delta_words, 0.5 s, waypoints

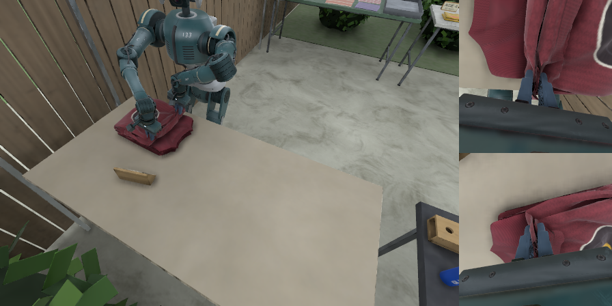R -369 767 736, -17 98 10, -86 -20 47, 8. L -264 768 937, -18 98 10, -87 -21 46, 11. Base. Camera 1661, 2 77 64, 100 -2 0

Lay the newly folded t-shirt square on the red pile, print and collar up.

R right 6 down 5 near 2 tipnear 4 open 20 L right 5 down 3 near 4 tipnear 1 tipright 2 open 19
